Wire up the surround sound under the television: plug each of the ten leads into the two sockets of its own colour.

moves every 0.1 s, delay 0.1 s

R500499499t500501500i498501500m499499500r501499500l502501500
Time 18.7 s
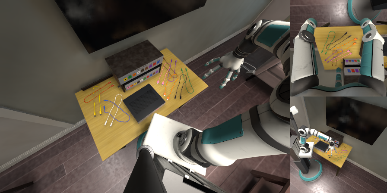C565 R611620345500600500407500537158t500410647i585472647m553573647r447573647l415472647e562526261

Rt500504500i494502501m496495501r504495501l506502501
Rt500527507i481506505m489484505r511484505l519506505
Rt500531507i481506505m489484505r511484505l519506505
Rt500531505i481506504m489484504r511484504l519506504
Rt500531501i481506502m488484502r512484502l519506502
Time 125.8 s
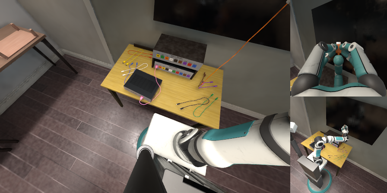C565 R634532371481473594553578533019t500483647i516495647m511510645r512483593l486493645e565526254

R500500499
hold
hold
R499500499
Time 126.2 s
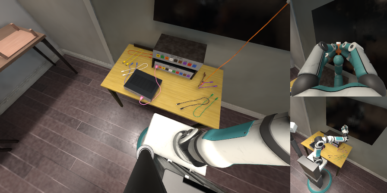C565 R634532371481472594553578533019t500483647i516495647m511510645r512483593l486493645e565526254

hold
hold
hold
R500500498
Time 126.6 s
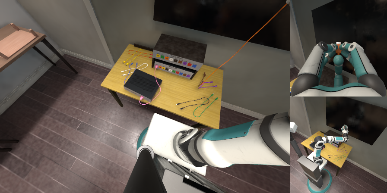C565 R634533371481472594553578533019t500483647i516495647m511510645r512483593l486493645e565526254

R500512498500501500500
R500534499500503500500
R500554499500504500500
R500565499500505500500
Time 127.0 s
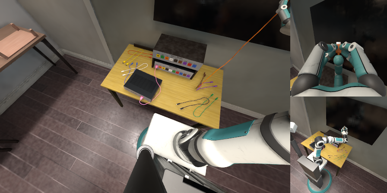C565 R634546371485472595554578531019t500483647i516495647m511510645r512483593l486493645e567526256

R500567499500505500500
R500561499500505500500
R500543499
R499518499500501499500
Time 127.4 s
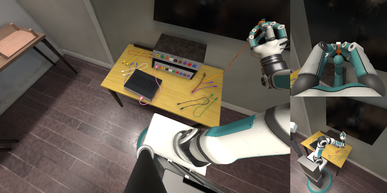C565 R634572371491472596556578528019t500483647i516495647m511510645r512483593l486493645e574528262

R496479497
R490434494
R484403492
R483395492
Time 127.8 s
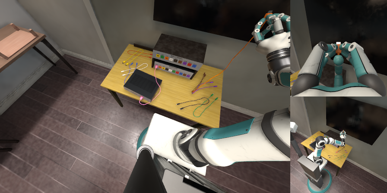C565 R630549369491472596557577528019t500483647i516495647m511510645r512483593l486493645e562525253

R488419494
R495462497
hold
hold
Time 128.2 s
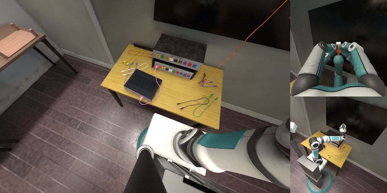C565 R627528368491473596557578527019t500483647i516495647m511510645r512483593l486493645e554524247

R501500499
hold
hold
hold
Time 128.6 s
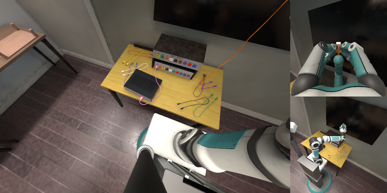C565 R627528368491472596557578528019t500483647i516495647m511510645r512483593l486493645e554524247

hold
hold
hold
hold
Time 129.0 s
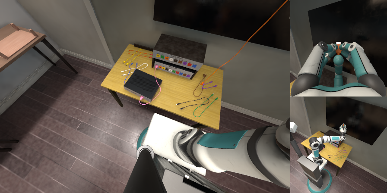C565 R627528368491472596557577528019t500483647i516495647m511510645r512483593l486493645e554524247

hold
hold
hold
hold
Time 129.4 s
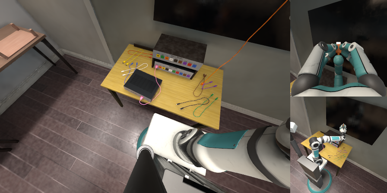C565 R627528368491472596557577528019t500483647i516495647m511510645r512483593l486493645e554524247

hold
hold
hold
hold
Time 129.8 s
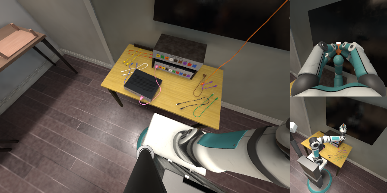C565 R627528368491472596557577528019t500483647i516495647m511510645r512483593l486493645e554524247

R492486501499499501500
R482475504497497501500
R467479507495494500500
R456490510494493501500
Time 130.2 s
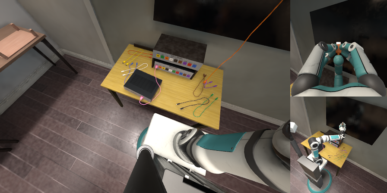C565 R619521371487476596555579527019t500483647i516495647m511510645r512483593l486493645e551525244

R450497511494493501500
R449500511494492501500
R450502511494491500500
R451504511495491500500
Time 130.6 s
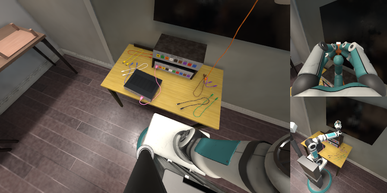C565 R597521376476485596551582526019t500483647i516495647m511510645r512483593l486493645e547525238

R452505512495492501500
R452505513495492501500
R452505513496492500500
R452504513496492500500
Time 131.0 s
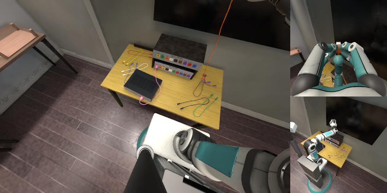C565 R575524382465491593547584526019t500483647i516495647m511510645r512483593l486493645e547525235

R451503513495493500500
R451501512496494501500
R451500510497495501500
R451499509497496500500
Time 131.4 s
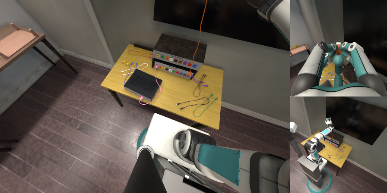C565 R552525388457496590544586525019t500483647i516495647m511510645r512483593l486493645e550525234

R451498508496497500500
R451498507496498501500
R450500505496499501500
R450500504496499500500
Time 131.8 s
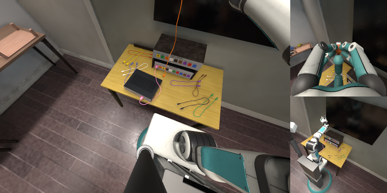C565 R530525391454501589543588521019t500483647i516495647m511510645r512483593l486493645e553525234

R451499505497499500500
R452498505498499501500
R452498506498499501500
R453499505
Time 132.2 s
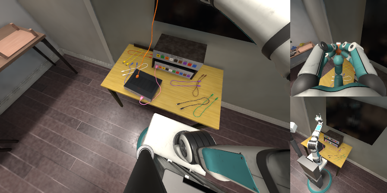C565 R508525394453505588542589518019t500483647i516495647m511510645r512483593l486493645e555525239

R459503505498500500500
R467506504498501500500
R476509503498501500500
R483512502497501500500
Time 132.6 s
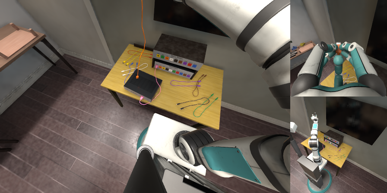C565 R492528397454508589543589514019t500483647i516495647m511510645r512483593l486493645e554524244

R490511501
R493510500498500500500
R496510499498501500500
R498508499
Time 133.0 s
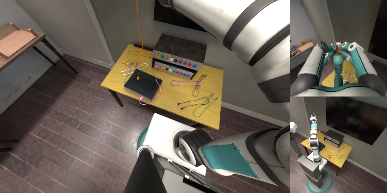C565 R488533397456511589543590510019t500483647i516495647m511510645r512483593l486493645e554524246

R499506499499500500500
R500505499499500500500
R500504499499501500500
R500504499499501500500
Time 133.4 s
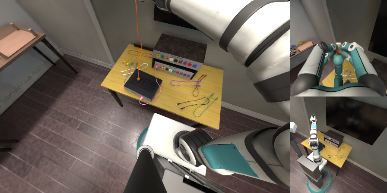C565 R488536397456512589543590509019t500483647i516495647m511510645r512483593l486493645e553524247

R500504499
R501504499499500500500
R501504499
R501504499499501499500
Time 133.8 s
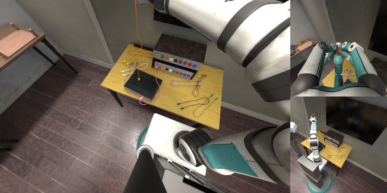C565 R487538397457514589543590507019t500483647i516495647m511510645r512483593l486493645e553524247

R500504498
R500503498
R501503498499500500500
R501504499499501500500
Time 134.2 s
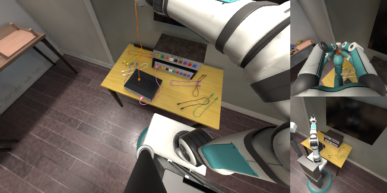C565 R487540397458515589544590506019t500483647i516495647m511510645r512483593l486493645e553524247

R501504499499501500500
R501504498
R502504498499500500500
R502504498
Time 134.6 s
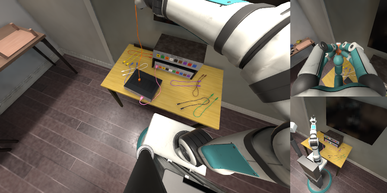C565 R487542397458516589544590504019t500483647i516495647m511510645r512483593l486493645e553524247

hold
R501500499
R501499499500501500500
hold
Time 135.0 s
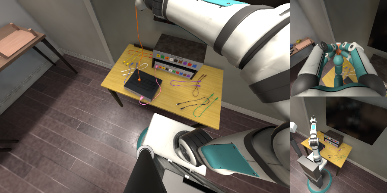C565 R487543397459517590545589503019t500483647i516495647m511510645r512483593l486493645e553524247

R500499498500500500500
hold
R501501499
R502503499499500500500
R502504498
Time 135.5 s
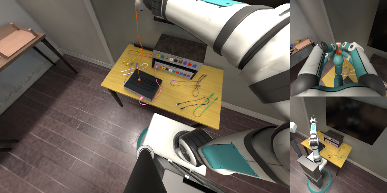C565 R487544397459517590545589503019t500483647i516495647m511510645r512483593l486493645e553524247

R502504498499501500500
R502505498
R502506498499501500500
R503506497499501499500
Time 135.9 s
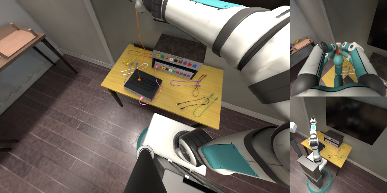C565 R488546397460519590545589501019t500483647i516495647m511510645r512483593l486493645e553524247

R503507497499501499500
R504509496498501500500
R505512495497501500500
R507516494497502499500
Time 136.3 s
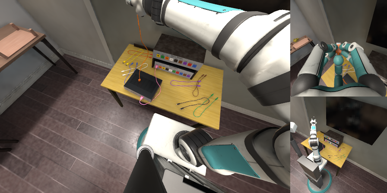C565 R489550396461521590545589498019t500483647i516495647m511510645r512483593l486493645e554524246

R509520492497502498500
R512524489496503498500
R515529487495504499500
R517531485495504499500
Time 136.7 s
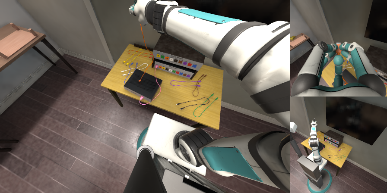C565 R493560392466528590548588491019t500483647i516495647m511510645r512483593l486493645e555524243

R518533483495503498500
R518534483495503498500
R518534483494504498500
R518534484494504498500
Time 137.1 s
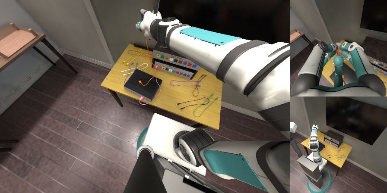C565 R501574385471536589549585482019t500483647i516495647m511510645r512483593l486493645e557525238

R517535484494504498500
R517535485494504498500
R517535485494504498500
R517535484493504498500
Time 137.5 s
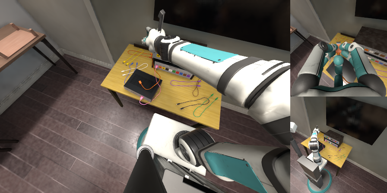C565 R508590379477544587550582472019t500483647i516495647m511510645r512483593l486493645e558525236

R517535483493504498500
R516534483493504498500
R516534483494504498500
R517534483494504498500
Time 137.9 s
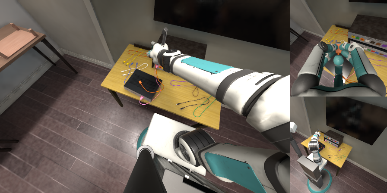C565 R515605371484553583550577461019t500483647i516495647m511510645r512483593l486493645e558525235

R516532485494504498500
R510519491496503498500
R504507497498501499500
R501501499
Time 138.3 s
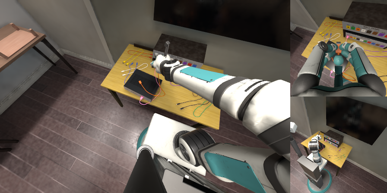C565 R520616366489559580551573453019t500483647i516495647m511510645r512483593l486493645e558525235

hold
hold
hold
hold
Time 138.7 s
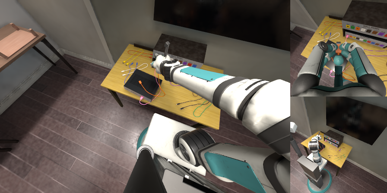C565 R520616366489559580551572453019t500483647i516495647m511510645r512483593l486493645e558525235

hold
R502499500
hold
hold
hold
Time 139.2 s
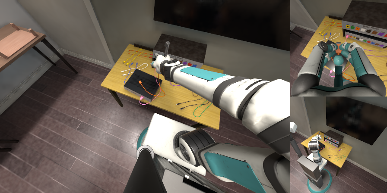C565 R520616367489559580551572453019t500483647i516495647m511510645r512483593l486493645e558525235

R508515494497502499500
R515530490494505498500
R518539494492506497500
R517543501491507496500
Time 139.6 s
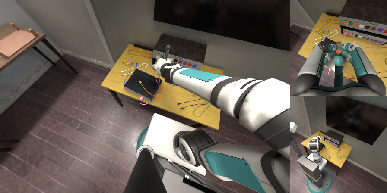C565 R524624364494564576550568447019t500483647i516495647m511510645r512483593l486493645e556525240

R515544511492508496500
R512541521493508496500
R509538528494507497500
R507536531496507497500
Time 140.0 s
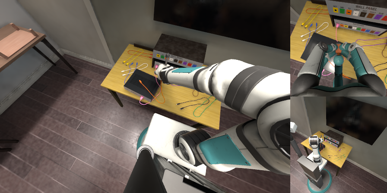C565 R530644370506573568547558433019t500483647i516495647m511510645r512483593l486493645e548526263

R505535532498506497500
R504534533499505498500
R504533534499505498500
R504533534500505498500
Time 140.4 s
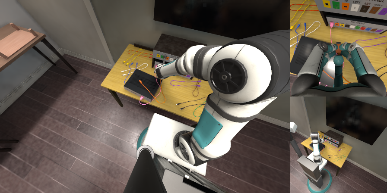C565 R533660385515575564543554427019t500483647i516495647m511510645r512483593l486493645e542535286

R503533534501505499500
R504533534502505499500
R504533534503504499500
R503533533503504499500
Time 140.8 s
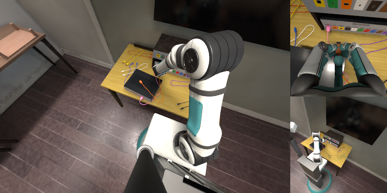C565 R535675400522574563538553424019t500483647i516495647m511510645r512483593l486493645e537549304

R501534532504504499500
R500535530504503500500
R500536529504502500500
R501535527503502500500
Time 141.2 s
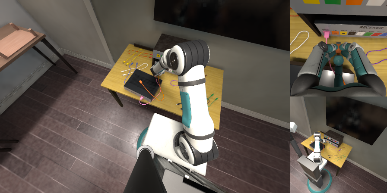C565 R535692414526571565534556425019t500483647i516495647m511510645r512483593l486493645e535566318

R503530522502502500500
R504523517502501500500
R503511509
R501502502
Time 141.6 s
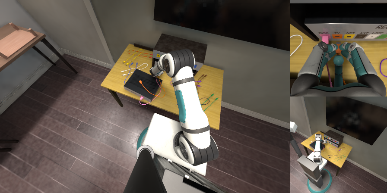C565 R537704423528570566533558425019t500483647i516495647m511510645r512483593l486493645e534578324

hold
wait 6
R500498499
hold
R500498498
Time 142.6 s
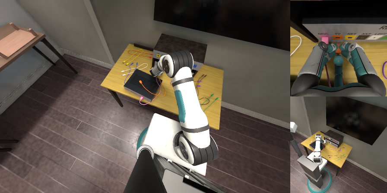C565 R536704424528569566533558426019t500483647i516495647m511510645r512483593l486493645e534578324

hold
hold
R503498503498499503500
R504496506496497505500
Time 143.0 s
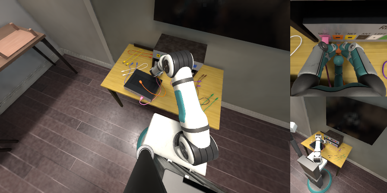C565 R537704424526571566532558425019t500483647i516495647m511510645r512483593l486493645e535577324

R503496505498498504500
hold
hold
hold
hold
